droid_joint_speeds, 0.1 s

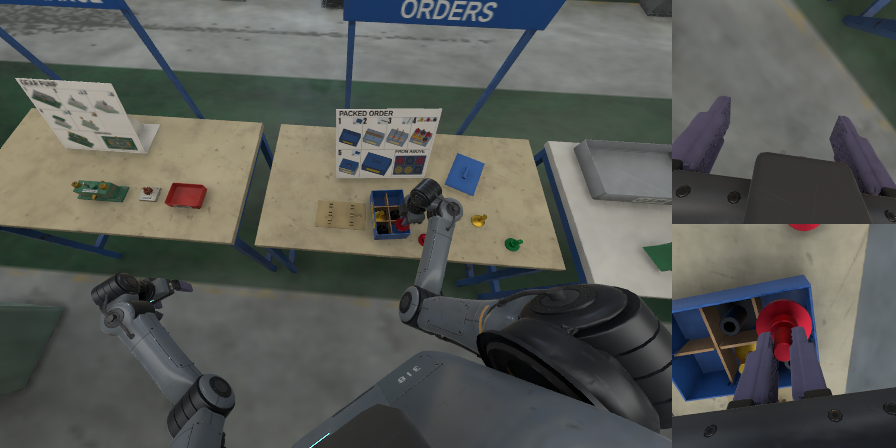R joints 7 -9 52 98 -65 -103 -50, 352 -423 131, 0 0 -100, -88 47 0, 17. L joints 21 8 21 70 -14 -93 -8, 527 418 135, 0 0 -100, 0 -100 0, 94. Torso joints 638. Base. Camera 208 -28 925, 31 -18 -93, -51 -86 0

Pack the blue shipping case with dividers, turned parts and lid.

[-0.24, 0.26, -0.30, -0.27, 0.00, 0.37, 0.31, 1.00, -0.02, -0.01, 0.00, 0.02, 0.00, -0.01, 0.00, 0.00, -0.001, 0.000, 0.000, 0.00]
